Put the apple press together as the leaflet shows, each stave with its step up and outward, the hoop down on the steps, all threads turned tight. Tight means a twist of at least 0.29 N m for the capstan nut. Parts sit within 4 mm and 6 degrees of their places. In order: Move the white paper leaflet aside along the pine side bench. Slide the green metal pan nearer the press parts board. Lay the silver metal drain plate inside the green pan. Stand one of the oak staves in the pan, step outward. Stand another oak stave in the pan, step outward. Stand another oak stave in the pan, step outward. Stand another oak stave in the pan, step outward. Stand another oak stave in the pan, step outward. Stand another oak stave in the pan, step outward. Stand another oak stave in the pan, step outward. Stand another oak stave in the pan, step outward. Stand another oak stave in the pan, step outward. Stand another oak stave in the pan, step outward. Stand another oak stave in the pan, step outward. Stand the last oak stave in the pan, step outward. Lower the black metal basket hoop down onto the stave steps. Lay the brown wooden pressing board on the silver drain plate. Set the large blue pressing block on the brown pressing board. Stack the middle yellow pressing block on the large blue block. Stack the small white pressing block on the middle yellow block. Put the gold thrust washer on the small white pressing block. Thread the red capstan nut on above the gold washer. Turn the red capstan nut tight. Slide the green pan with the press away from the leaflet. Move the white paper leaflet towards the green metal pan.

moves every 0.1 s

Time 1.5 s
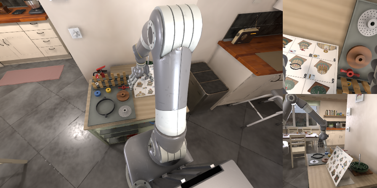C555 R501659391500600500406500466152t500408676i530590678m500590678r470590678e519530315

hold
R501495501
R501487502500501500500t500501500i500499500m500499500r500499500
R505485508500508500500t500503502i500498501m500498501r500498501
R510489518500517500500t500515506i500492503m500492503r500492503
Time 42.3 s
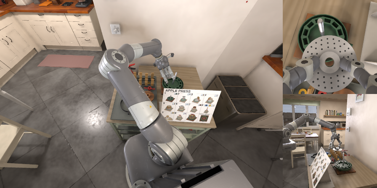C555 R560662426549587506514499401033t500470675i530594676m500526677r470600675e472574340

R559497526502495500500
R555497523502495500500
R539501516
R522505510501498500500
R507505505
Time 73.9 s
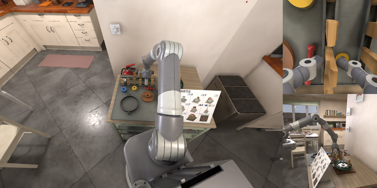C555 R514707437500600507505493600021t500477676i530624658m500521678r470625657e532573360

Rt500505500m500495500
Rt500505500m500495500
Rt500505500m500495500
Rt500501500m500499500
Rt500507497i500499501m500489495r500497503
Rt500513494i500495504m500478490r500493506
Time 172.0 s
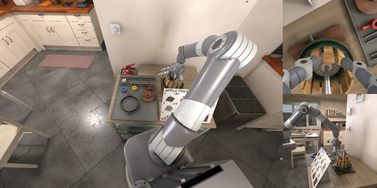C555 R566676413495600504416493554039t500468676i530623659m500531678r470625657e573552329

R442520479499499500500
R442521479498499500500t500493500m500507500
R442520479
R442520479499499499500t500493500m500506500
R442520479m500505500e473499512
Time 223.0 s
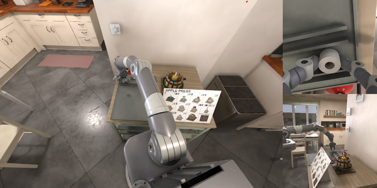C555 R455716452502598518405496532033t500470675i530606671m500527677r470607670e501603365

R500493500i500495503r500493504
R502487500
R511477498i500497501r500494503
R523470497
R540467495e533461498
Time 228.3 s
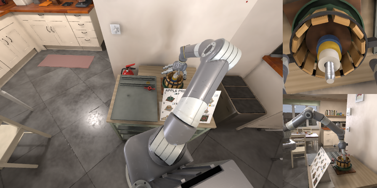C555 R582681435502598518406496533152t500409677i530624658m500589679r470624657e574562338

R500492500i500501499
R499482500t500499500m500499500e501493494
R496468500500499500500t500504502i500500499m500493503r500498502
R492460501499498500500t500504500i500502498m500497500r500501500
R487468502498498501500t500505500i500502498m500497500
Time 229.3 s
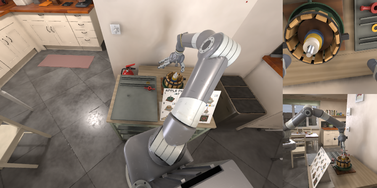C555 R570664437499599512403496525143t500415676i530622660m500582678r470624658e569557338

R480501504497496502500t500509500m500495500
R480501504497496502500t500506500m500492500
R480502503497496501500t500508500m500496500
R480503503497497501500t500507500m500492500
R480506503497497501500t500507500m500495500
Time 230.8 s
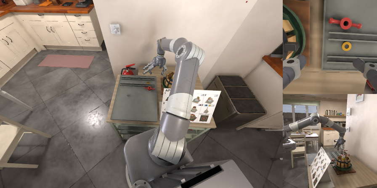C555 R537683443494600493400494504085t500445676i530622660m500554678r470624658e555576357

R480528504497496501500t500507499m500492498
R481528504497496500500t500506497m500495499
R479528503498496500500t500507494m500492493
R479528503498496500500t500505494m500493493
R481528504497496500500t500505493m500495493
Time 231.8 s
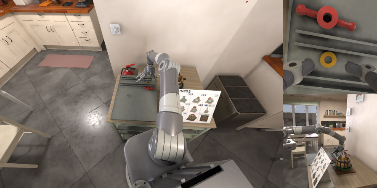C555 R519715445494598483400493493051t500462662i530622660m500536663r470624658e540606369

Rt500500503i500502498m500494498r500499500
Rt500498503i500503497m500500499r500501499
Rt500500501m500498499r500501499
R500501500t500502495m500501498
R500507500t500502497i500503497m500499499
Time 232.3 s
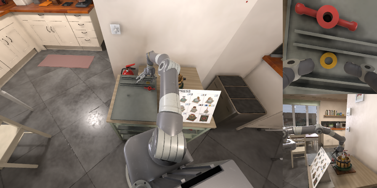C555 R519715446494598484400493493049t500462662i530621660m500534662r470622659e540606369

R500514500t500503498i500500499m500495498r500499501
R500518500t500499500i500504497m500499500r500502498
R500516501t500502499i500503497m500496498r500501499
R500509500t500501499i500506495m500501500r500503497
R499505500t500503500m500496500
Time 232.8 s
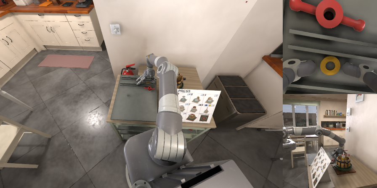C555 R520722446495599484400494493043t500465658i530620661m500531660r470621660e539611370

Rt500510500m500495500
R498504500t500511501m500495500
Rt500505501m500495500
Rt500503500m500500501
Rt500502500m500501500
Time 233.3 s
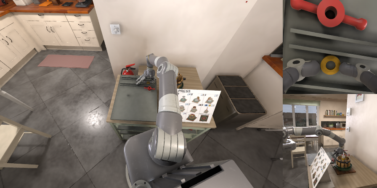C555 R520722446495599484400494493031t500471657i530624657m500526660r470621660e539611370

hold
Rt500503501
Rt500504501
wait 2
Rt500504500
Rt500499500m500498499
Rt500501499i500498502m500495498r500501499
Rt500503499i500493506m500492497r500496503
Rt500504499i500490508r500493506
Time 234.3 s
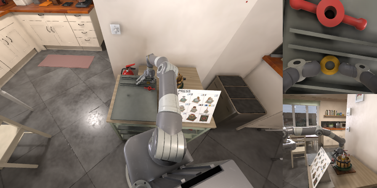C555 R520722446495599484400494493029t500473657i530623659m500525659r470619662e539611370

Ri500491507m500494498r500492506
Rt500505499i500492506r500494504
Ri500492506r500494504
Ri500492506m500494498r500493505
Rr500492505
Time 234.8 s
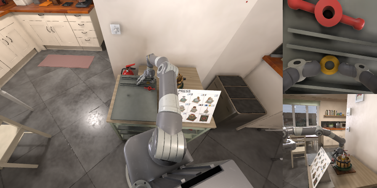C555 R519722446493598484401492493028t500473657i530617664m500524659r470612667e540612370

Ri500492506
Rm500493498r500496503
R501503499t500506498i500492506r500493504
R501497499
R502488498m500492497r500497502
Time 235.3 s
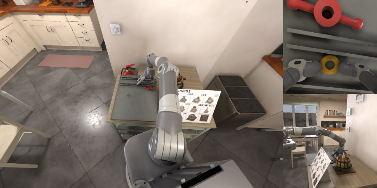C555 R519721446492598484401491493028t500473657i530613667m500525660r470607671e540611369

R509473497500499498500
R518457497t500504499m500493497e516466493
R528447496500498500500t500505498m500492496
R536444494500498500500
R538442493499498500500m500491496
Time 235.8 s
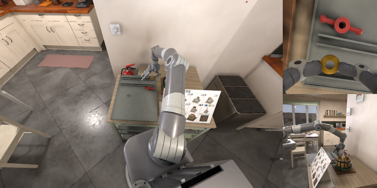C555 R531699444494599485401493491028t500474658i530608670m500525660r470605672e549592364

R539442493499498500500
R543445493499498500500
R548450493499497500500
R555463491499497501500
R561475490499497501500
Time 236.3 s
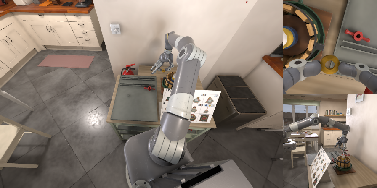C555 R556671440494599484401492486028t500474658i530608670m500525660r470606672e559577356

R564487490499497500500e525502490
R559495491499497500500e523508493
R541502493499498500500
R522506496
R507505499500499499500
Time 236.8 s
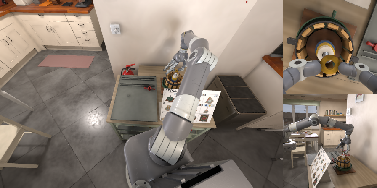C555 R582669435494598483402491481028t500474658i530608670m500525660r470606672e569579352

R501501500t500504498m500494497
Rt500503499i500502498m500496498r500504497
Ri500504497r500506496
R500501500i500505496r500507495
R500504500500500499500i500507495r500508495
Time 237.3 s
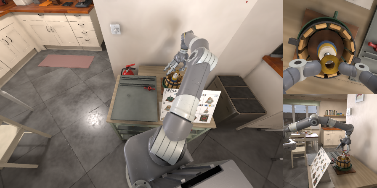C555 R582670435495598483402492481028t500474658i530607671m500525660r470609670e569579352

R500508500500501498500
R500510500500500498500
R500512499i500506496
R500515499r500499500
R500516500
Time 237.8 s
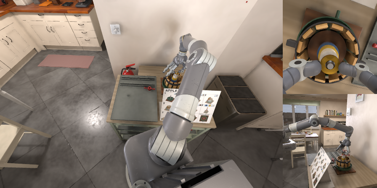C555 R582676435497598483402494481028t500474658i530612668m500525660r470613666e569581353

R500513501r500497502
R500509500r500495503
R500505500
hold
hold
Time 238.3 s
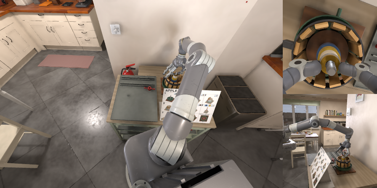C555 R582680435497599483402494481028t500474658i530613667m500525660r470607670e570583354

hold
Rt500500502i500502498m500498501r500501499
Rt500488512i500505496m500513512r500506496
Rt500464521m500539520r500512492
Rt500446518i500507495m500553517r500513491
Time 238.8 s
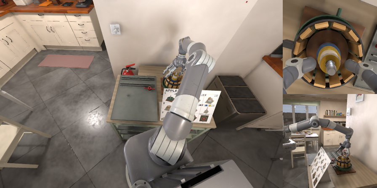C555 R582680435497599483402494481069t500455674i530615665m500547677r470615665e570583354

Rt500446507i500511490m500548507r500512491
Ri500509492
Rm500514498r500504496
Rt500492498m500508498
Rm500506499r500501499
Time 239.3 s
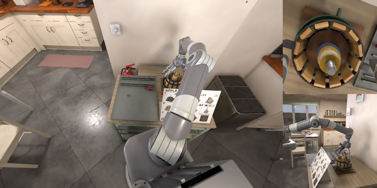C555 R582680435497599483402494481152t500409676i530624657m500588679r470621660e570583354

R500495499t500499500r500505496
R500488499t500499500r500505496
R498476499t500501500m500496501r500502498
R494463499501500500500t500504502i500496504m500491503r500497502
R489462499t500504500i500501500m500495500r500500499
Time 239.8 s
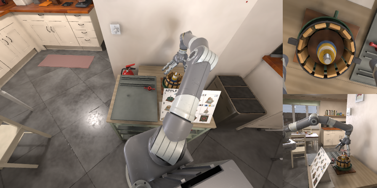C555 R581668435497599484402494481152t500410677i530624658m500586680r470621661e569577351

R484475496501499500500m500498499r500502498
R481489497501499500500t500502499m500500498
R481496497501499500500t500502499m500498499
R480499496501499500500t500507499m500497499e499491494
R480500496501499500500t500504499m500496499r500504496
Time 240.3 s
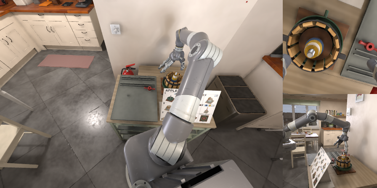C555 R570663433498599487402495479142t500416676i530624658m500582678r470621661e566568348

R481501496501499500500t500510500m500496500
R480502497502499500500t500502500m500495500
R480503497t500509500m500495500
R480504496501499501500t500507500m500495500
R480506496502499501500t500508499m500489500
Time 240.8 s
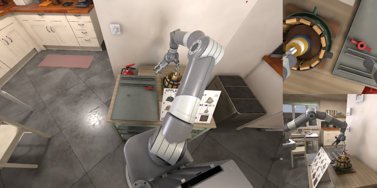C555 R559664431498599489403496477125t500426676i530624658m500574678r470620661e564564346

R481508496502499500500t500506499m500495500
R481510496t500506500m500489500
R480513497501499500500t500506500m500495500
R481515497502499500500t500507500m500490500
R481517496502499500500t500507500m500495500
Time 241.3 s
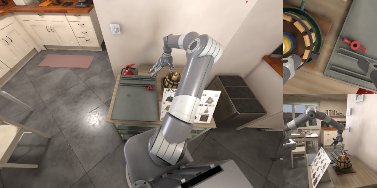C555 R549671430499600492403497475104t500435676i530624658m500562678r470620661e562562345

R480520496502499501500t500507500m500495500
R480524497502499501500t500507500m500495500
R481526497502499500500t500507500m500495500
R481528496502499500500t500508500m500495500
R480529496t500508500m500489500e499511508
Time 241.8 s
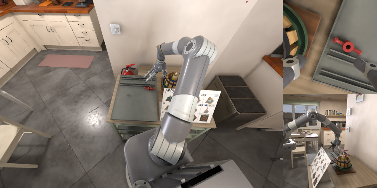C555 R538686428499600495404497473088t500444676i530624658m500555678r470620661e560565348

R480530497501499500500t500507500m500495500
R481530497502498500500t500507500m500489500
R481530496t500504500m500495500
R480529495502499501500t500511500m500490500
R481529497502499501500t500503500i500500499m500496500r500504496
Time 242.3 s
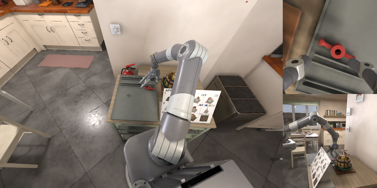C555 R527702426498600498404498471066t500453676i530624658m500543678r470620661e557572354

R484525497502499500500t500502500i500501499r500505496
R488519498t500505500m500495500
R493510498501499500500
R497503499
R500500500t500502500i500502498
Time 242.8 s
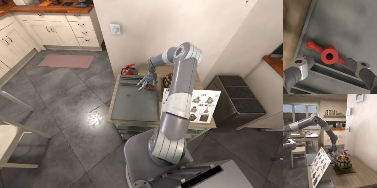C555 R522709425499600499405498470055t500459676i530623659m500538678r470623659e554576357

Rt500505499i500500499m500493499r500500499
Rt500502500i500503497m500499500r500502498
R500504500t500503499i500503497m500497499r500502498
R500510500t500501500i500503497m500501500r500503497
R500514500t500502500i500503497m500497500r500504497
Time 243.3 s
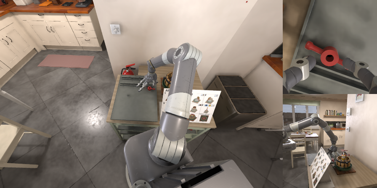C555 R523712425498600499405498470049t500462676i530620661m500534678r470621661e554577358

R500515500t500507499i500501499m500489498r500501499
R500511500t500503500i500505496m500495500r500504497
Rt500501500i500503497m500502500
R500501500i500505496m500507502r500502498
Rt500503500i500504496m500498501
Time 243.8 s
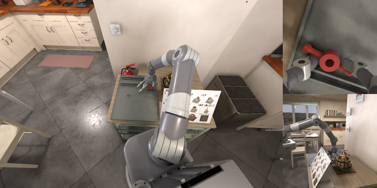C555 R523716425498600499405498470045t500465675i530620661m500533678r470623659e553580359

Rt500510500m500494500
Rt500503500m500495499r500502498
Rt500510497i500501499m500484495r500499500
Rt500516495i500497502m500474491r500496503
Rt500519494i500494505m500472489r500493506
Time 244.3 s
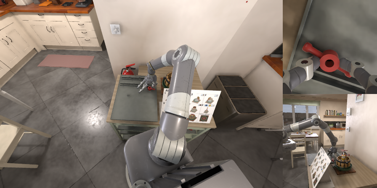C555 R523716425498600499405498470032t500470675i530616664m500526677r470616664e553580359

Ri500493505m500473490r500494505
Rt500519494i500495503r500495503
Ri500496503m500473490r500496503
Ri500493504r500497502
Ri500493504
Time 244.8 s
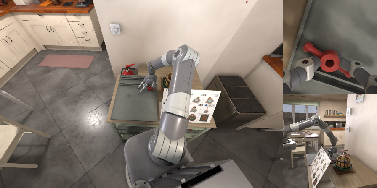C555 R523716425498600499405498470031t500471675i530607671m500526677r470608670e553580359

R500498499t500518494i500496502
R500493499i500495502
R501485500500501500500i500495503r500499501
R505474501500507500500
R511465502500516500500i500494503
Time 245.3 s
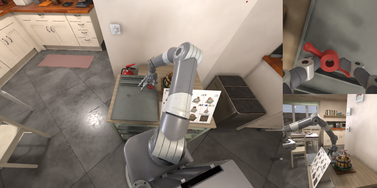C555 R524708425498600500403498478031t500471675i530600675m500526677r470607671e554576357

R519459503500527500500i500498501r500500499e507475484
R526457504500536500500
R529456505500541500500i500499500
R529456505500542500500
R527457504499542500500
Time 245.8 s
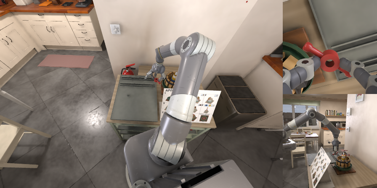C555 R538684428499600501412498548031t500471675i530596676m500526677r470602674e556561347

R529459505499542500500i500498501
R529463505500541500500
R528468505500541500500
R528473505500541500500
R528479505499542500500e500496497
